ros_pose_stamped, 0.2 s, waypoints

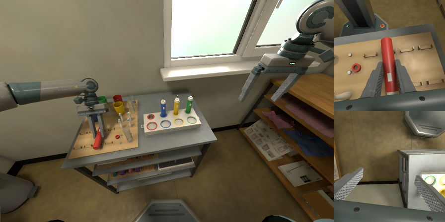R 498 -387 1039, 0 0 -100, 0 100 0, 128. L 477 355 813, -56 -10 -82, -18 98 0, 29. Base. Camera 137 -1 1323, 71 -1 -70, -2 -100 0
right_pose: {position: {x: 0.4978, y: -0.3870, z: 1.0389}, orientation: {x: -0.001, y: -1.000, z: 0.001, w: 0.001}}
right_gripper: {position: 0.1280}
left_pose: {position: {x: 0.4774, y: 0.3551, z: 0.8134}, orientation: {x: 0.085, y: -0.951, z: 0.025, w: 0.298}}
left_gripper: {position: 0.0287}
base: {forward: 0.0000, left: 0.0000, turn_left: 0.000}

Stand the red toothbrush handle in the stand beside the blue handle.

right_pose: {position: {x: 0.4977, y: -0.3869, z: 1.0390}, orientation: {x: -0.001, y: -1.000, z: 0.000, w: 0.001}}
left_pose: {position: {x: 0.4795, y: 0.3549, z: 0.8517}, orientation: {x: 0.084, y: -0.962, z: 0.022, w: 0.258}}
left_gripper: {position: 0.0000}
base: {forward: -0.0001, left: 0.0000, turn_left: -0.001}
